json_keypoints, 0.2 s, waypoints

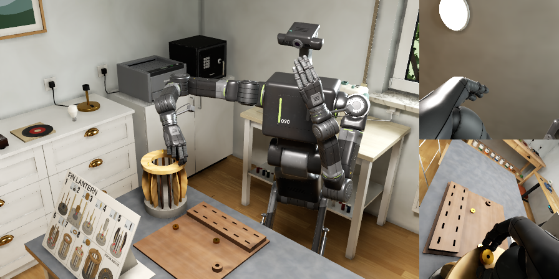R 365 -388 1079, 0 -1 -100, 69 73 -1, 33, tips 15 23 124, 24 71 125, 7 71 125, -10 40 66, -22 39 59. L 220 38 1453, -58 -62 52, -64 -4 -76, 96, tips 15 12 123, 21 -106 124, 4 -106 125, -13 -107 122, -28 -104 102. Base. Camera 1668 295 1885, -83 -35 -44, -39 92 0
{"right": {"points": [364.9, -386.7, 1199.5, 346.6, -406.9, 1079.7, 382.8, -368.7, 1079.3], "thumb": [15.2, 23.1, 124.3], "index": [24.3, 70.8, 125.5], "middle": [6.7, 70.7, 125.5], "ring": [-9.7, 40.3, 66.3], "little": [-21.5, 38.7, 59.4]}, "left": {"points": [289.8, 111.8, 1390.5, 182.3, 35.3, 1409.2, 257.0, 39.8, 1497.8], "thumb": [15.1, 12.0, 123.1], "index": [21.1, -105.7, 124.2], "middle": [4.0, -106.2, 125.3], "ring": [-12.5, -106.9, 121.5], "little": [-28.1, -104.4, 102.2]}, "base": [0.0, 0.0, 0.000]}

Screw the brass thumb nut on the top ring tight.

{"right": {"points": [365.0, -386.6, 1199.4, 358.1, -412.9, 1079.6, 372.3, -362.3, 1079.2], "thumb": [15.3, 22.9, 124.3], "middle": [6.6, 70.8, 125.4], "ring": [-9.8, 39.7, 66.1], "little": [-21.0, 38.7, 59.4]}, "left": {"points": [290.0, 112.2, 1390.2, 182.6, 35.7, 1409.1, 257.4, 40.3, 1497.6]}, "base": [0.0, 0.1, 0.000]}
